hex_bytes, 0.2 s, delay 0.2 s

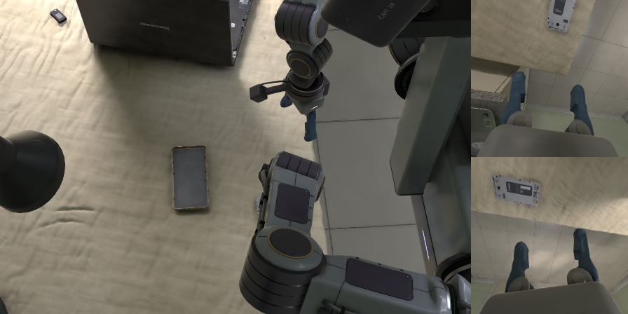R 111 1196 843, -4 100 -1, -47 -1 88, 72. L 74 1187 569, 1 100 4, 100 -1 2, 72. Camera 1411, 0 84 54, 100 1 0

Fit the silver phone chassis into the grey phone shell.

800800800800800800000800800809800800800000
